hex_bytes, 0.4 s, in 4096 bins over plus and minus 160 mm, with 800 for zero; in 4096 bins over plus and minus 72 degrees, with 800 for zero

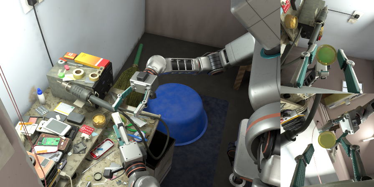R -46 795 705, -45 5 -89, 88 -15 -46, 79. L -77 797 640, -36 -5 93, 0 -100 -6, 59. Camera 1036, 0 71 70, 100 -1 0

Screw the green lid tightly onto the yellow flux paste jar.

7FB7EF94080080C7F97F5800800800800800800A72
